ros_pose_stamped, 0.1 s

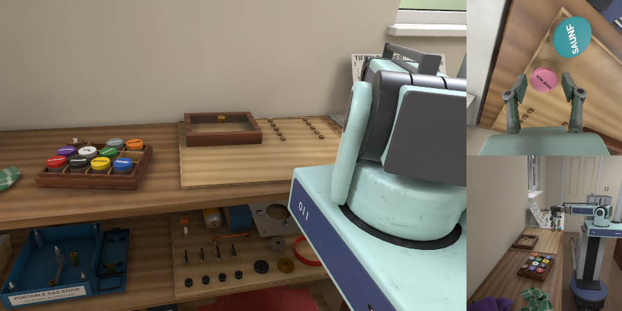R -233 -463 61, 0 0 -100, 86 52 0, 62. Base. Camera 369 285 487, -23 -84 -49, -97 24 4
pose: {position: {x: -0.2326, y: -0.4626, z: 0.0612}, orientation: {x: -0.491, y: -0.871, z: 0.000, w: 0.000}}
gripper: {position: 0.0616}
base: {forward: 0.0000, left: 0.0000, turn_left: 0.000}

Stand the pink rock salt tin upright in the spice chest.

pose: {position: {x: -0.2326, y: -0.4626, z: 0.0613}, orientation: {x: -0.491, y: -0.871, z: 0.000, w: 0.000}}
gripper: {position: 0.0216}
base: {forward: -0.0002, left: 0.0000, turn_left: 0.000}
